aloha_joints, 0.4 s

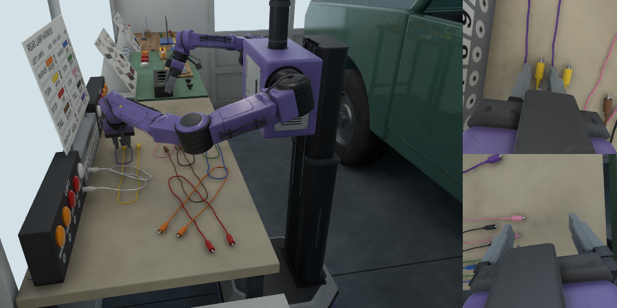R joints 106 110 83 136 -72 -92 54, 400 -410 120, 42 0 -91, 0 -100 0, 94. L joints 74 13 102 68 -66 -80 -16, 579 -68 27, 2 -50 -86, -100 -4 0, 30. Torso joints 712. Base. Camera 423 1214 626, -16 -87 -46, -98 18 0
[1.299, 0.234, 1.779, 1.187, -1.156, -1.390, -0.275, 0.32, 1.848, 1.920, 1.445, 2.366, -1.255, -1.597, 0.938, 1.00, 0.712, 0.000, 0.000, 0.000]

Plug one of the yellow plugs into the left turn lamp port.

[1.267, 0.228, 1.802, 1.180, -1.190, -1.392, -0.280, 0.32, 1.848, 1.920, 1.444, 2.366, -1.257, -1.595, 0.937, 1.00, 0.713, 0.000, 0.000, 0.000]
